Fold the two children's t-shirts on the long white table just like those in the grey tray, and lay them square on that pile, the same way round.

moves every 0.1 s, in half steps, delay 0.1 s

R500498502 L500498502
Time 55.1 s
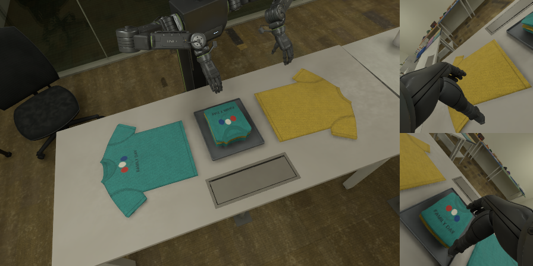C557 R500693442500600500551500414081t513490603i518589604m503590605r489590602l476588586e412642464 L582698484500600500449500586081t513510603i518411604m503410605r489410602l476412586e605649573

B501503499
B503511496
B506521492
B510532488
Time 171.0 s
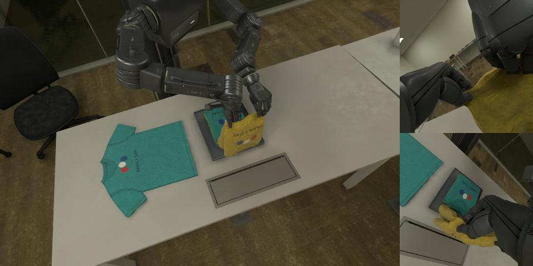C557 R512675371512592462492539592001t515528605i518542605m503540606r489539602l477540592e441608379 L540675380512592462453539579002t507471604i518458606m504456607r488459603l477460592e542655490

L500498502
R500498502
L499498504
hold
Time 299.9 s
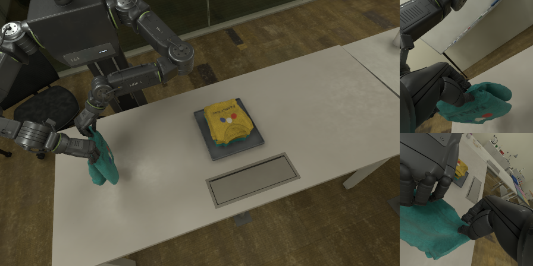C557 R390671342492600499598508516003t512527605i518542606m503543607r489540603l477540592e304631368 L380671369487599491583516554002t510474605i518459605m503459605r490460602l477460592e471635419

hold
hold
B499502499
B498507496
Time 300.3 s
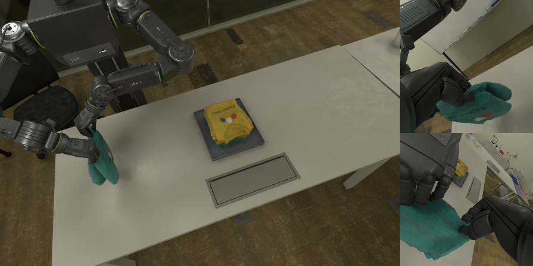C557 R390671343492600499598508516003t512527605i518542606m503543607r489540603l477540592e304631368 L380671369487599491583516554002t510474605i518459605m503459605r490460602l477460592e471635419

B495514492
B493521488
B491528485
B489534481
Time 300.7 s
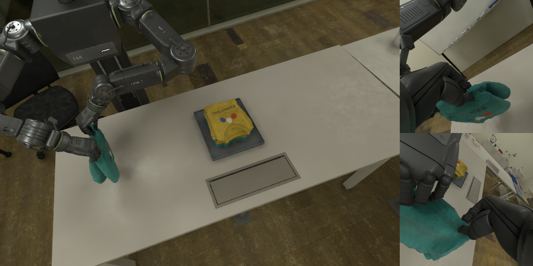C557 R391671345492600500599508514003t512527605i518542606m503543607r489540603l477540592e306631373 L381671372487599492584515552002t510474605i518459605m503459605r490460602l477460592e474635421

B487539478
B485544475
B484550472
B483554469
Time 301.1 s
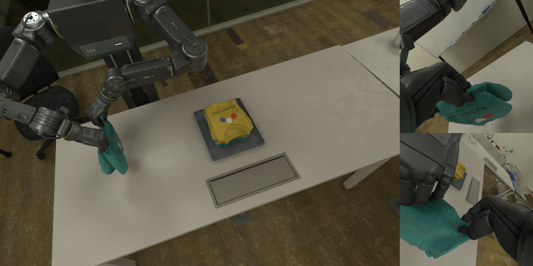C557 R397671354492600500599508508003t512527605i518542606m503543607r489540603l477540592e314631387 L389671381486599493587515547002t510474605i518459605m503459605r490460602l477460592e485635424

B482558467
Lt507460479 B480562466
B479565464
B479566463
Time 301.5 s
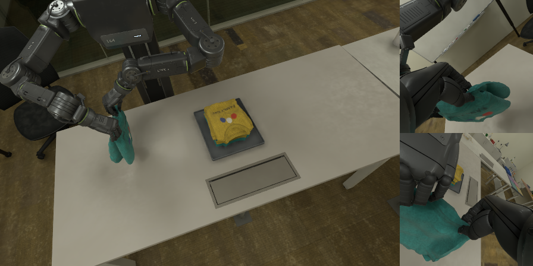C557 R407671366492600501600508498003t511527605i518542606m503543607r489540603l477540592e327631407 L402671394486599494591515538002t510474605i518459605m503459605r490460602l477460592e501635427

B479568462
B479569461
B479569461
B478569462
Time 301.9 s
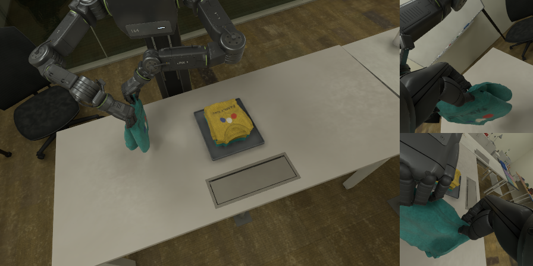C557 R420671380492600502599508486003t511527605i518542606m503543607r488541603l477540592e345631429 L418671408485599495595515527002t511474605i518458605m503459605r490460602l477460592e520635429

B478568462
B479566463
B481563465
B481560466
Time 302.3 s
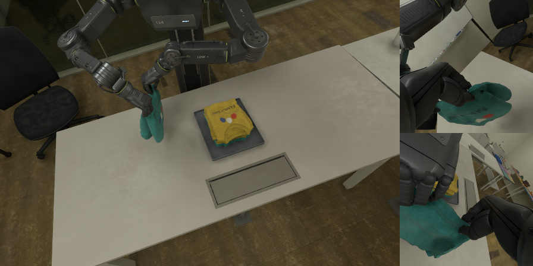C557 R434671392492600503597508475003t511527605i518542605m503543607r488541603l477540592e366631449 L436671420485599497597516516002t511474605i518458605m503459605r490460602l477460592e539635429

B482557468
B483553471
B485548473
B486542476
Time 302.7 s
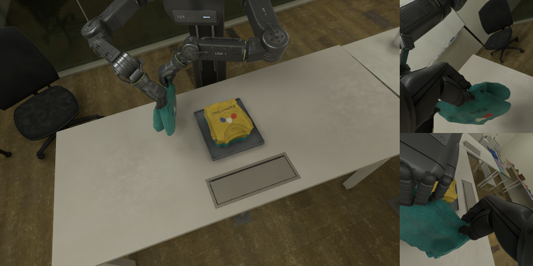C557 R448671400492600503594508466003t510527604i518542605m503543607r488541603l477540592e385631464 L452671428484599499599516507002t511473605i518458605m503459606r490460602l477460592e556635427

B488537479
B490531483
B492524486
B494518490
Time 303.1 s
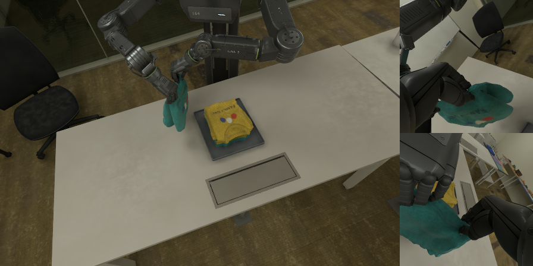C557 R457671405492600504591508460003t510527604i518542605m503543607r488541603l477540592e399631473 L463671433484599500599516500002t511473605i518458605m503459606r490460602l477460592e567635425

B496512494
B498505497
hold
hold
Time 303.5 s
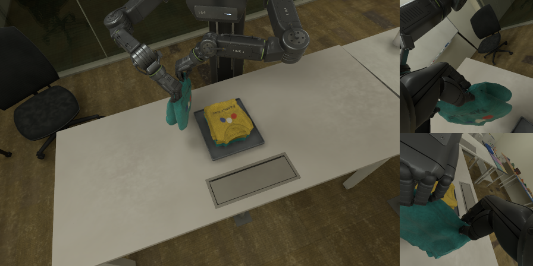C557 R460671406492600504590509458003t510527604i518542605m503543607r488541603l477540592e403631475 L467671434484599500599516498002t511473605i518458605m503459606r490460602l477460592e570635424

hold
hold
R504498502500500502500
hold
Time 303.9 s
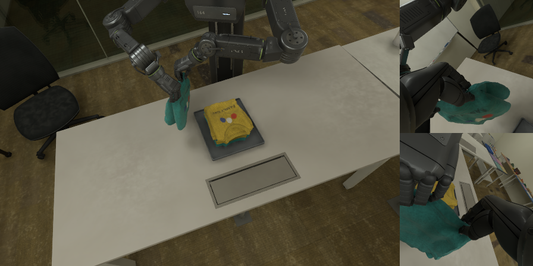C557 R459671406493600504590508458003t510527604i518542605m503543607r488541603l477540592e403631476 L466671434485599500599515498002t511473605i518458605m503459606r490460602l477460592e570635424

R502498502
hold
hold
hold
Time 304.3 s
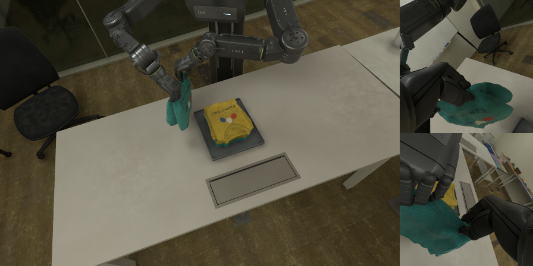C557 R460671406492600504590509458003t510527604i518542605m503543607r488541603l477540592e403631476 L466671434484599500599516498002t511473605i518458605m503459606r490460602l477460592e570635424

hold
hold
hold
hold
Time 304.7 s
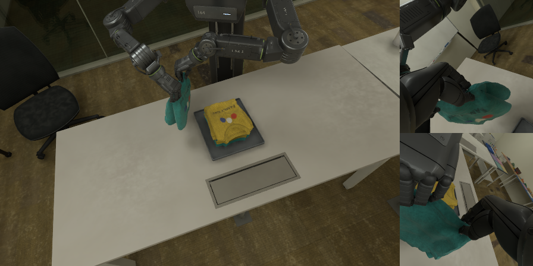C557 R460671406492600504590509458003t510527604i518542605m503543607r488541603l477540592e403631476 L466671434484599500599516498002t511473605i518458605m503459606r490460602l477460592e570635424

hold
hold
hold
hold
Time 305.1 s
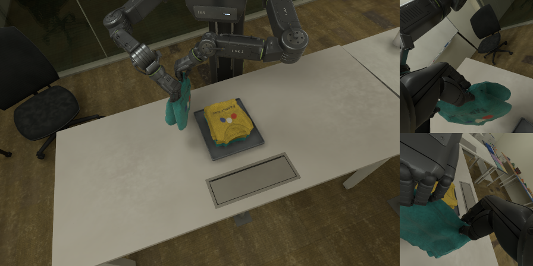C557 R460671406492600504590509458003t510527604i518542605m503543607r488541603l477540592e403631476 L466671434484599500599516498002t511473605i518458605m503459606r490460602l477460592e570635424

R502498498500504500500 L506498499500504500500
R505496495498508498500 L509496493500506500500
R507494491498510498500 L514494488498508500500
R509494489498510498500 L516492486498510498500
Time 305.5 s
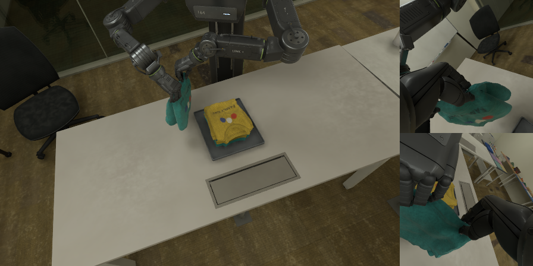C557 R460671406493600504590509456003t510527604i518542605m503543607r488541603l477540592e403631475 L467671434485599500599515497002t511473605i518458605m503459606r490460602l477460592e570635424

R510494487498510498500 L520492482498512498500
R512492485498512498500 L523492481501512496500
R514490482499514496500 L527492477501514496500
R517490478499516496500 L532492474499516496500
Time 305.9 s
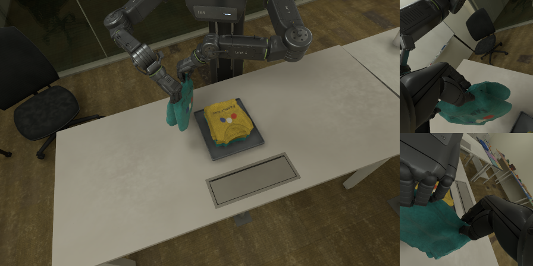C557 R461670404494600504587507451003t510527604i518542605m503543607r488541603l477540592e404631474 L470670431486599501599514491002t511473605i518458605m503459606r490460602l477460592e573633424

R519490474499518496500 L536490468499518496500
R522488473499520496500 L541488465499520496500
R526488469497524496500 L548488458497522494500
R528488467495526493500 L552488456497526494500
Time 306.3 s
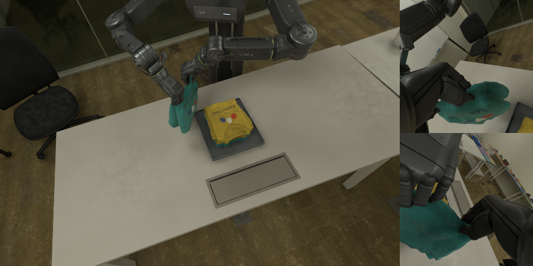C557 R464669399497600504582505443003t510527604i518542605m503543607r488541603l477540592e406631472 L475669425488599501597512481002t512473605i518458605m503459606r490460602l477460592e576631424

R535488466495528493500 L558488453497528494500
R537488464495530491500 L563488450495530493500
R541490465493532491500 L567490448495532491500
R545492465493532491500 L572490445493532491500e516486502
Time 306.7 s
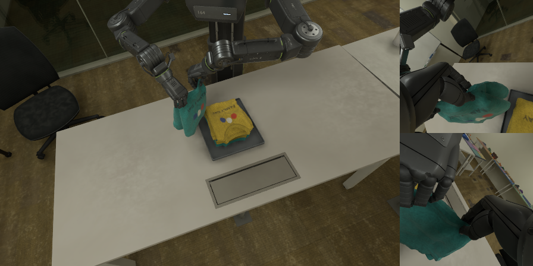C557 R469667393501600502573501431003t509527604i518542605m503543607r488541603l477540592e410630469 L484667418492600501594508466002t512473605i518458605m503459606r490460602l477460592e580630425

R549492466491534491500 L576492445493534491500e514476500
R553494466491534491500 L578494445493534491500e512464498
R556496469491534491500 L579496448491534491500e514454498
R558498473489532493500 L579498450491534491500e510452497
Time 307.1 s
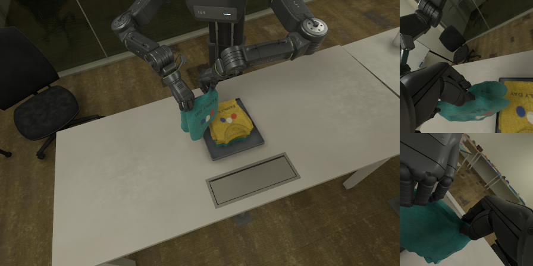C557 R477666387506600498558494419002t509528604i518542605m503543607r488542603l477540592e415631466 L496666408496600498586502449002t512473605i518458605m503459606r490460602l477460592e584627426

R559500477489532493500r502492496 L581500450489532491500e512452500
R561500480489532493500 L581502454489530491500e510450499
R561502482489530493500e545510478 L578502458489530491500e512450502
R561504484489528493500e547510478 L578504462489528493500e510454503
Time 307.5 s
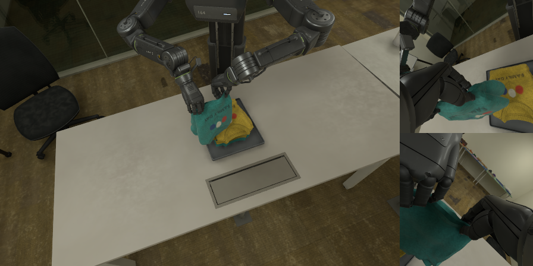C557 R487666382509599491542488410002t508528604i518542605m503543607r488540603l477540592e421632462 L509666400500600493575495434002t512473605i518458605m503459605r490460602l477460592e586619426

R560506488487526492500r503494497 L573504465489526493500e511462505
R558506491489524493500 L569506468489524493500e509468505
R553506493489522495500 L564506474489520493500e509472505
R547506494491520495500 L557504477491518495500e507472505
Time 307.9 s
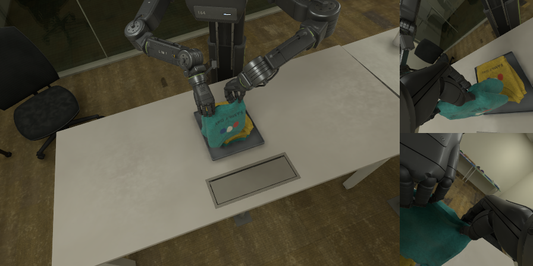C557 R497667379511598484528481406002t508528604i518542605m503543607r489541603l477540592e428634459 L522667393503599487564489424002t513473605i518458605m503459605r490461602l477460592e589612427

R543506495490516497500 L551504482491516495500e505470505
R539506497492514497500 L544504484493514495500e503476504
R534504500492512497500 L540504487493512495500e502480502
R528504500492512497500 L534504490494510497500e502486502
